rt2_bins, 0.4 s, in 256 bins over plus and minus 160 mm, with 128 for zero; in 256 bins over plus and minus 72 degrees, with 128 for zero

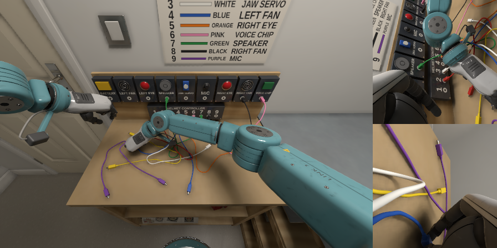R 508 221 18, 46 37 -81, -63 78 0, 0, tips 14 40 123, 19 60 126, 6 36 72. L 490 268 195, 34 24 -91, -58 81 0, 11, tips 15 -28 124, 15 -65 126, 7 -43 74. Base. Head 0 46. Camera 177 0 493, 70 0 -72, 0 -100 0

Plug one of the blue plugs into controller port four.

0 100 93 178 128 127 115 255 128 128 128 128 128 128 128 128 128 128 128 128 128 128 128 226 128 128 128 128 128 128 128 128 128 128 128 128 128 128
